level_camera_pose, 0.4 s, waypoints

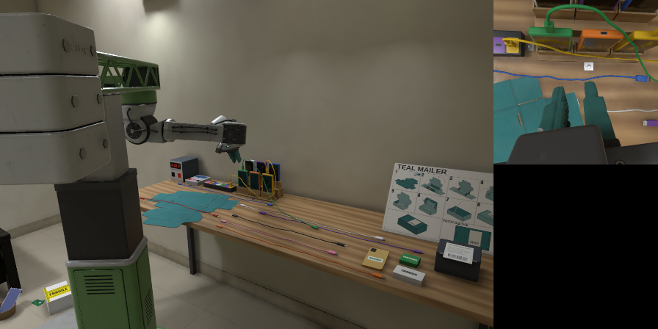R -63 396 1671, 32 88 36, 89 -15 -43, 20. Base. Camera 626, -1 25 97, 100 3 0
R484599668532588536589485457020 B500500500

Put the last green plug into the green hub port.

R498605634528596506596473488020
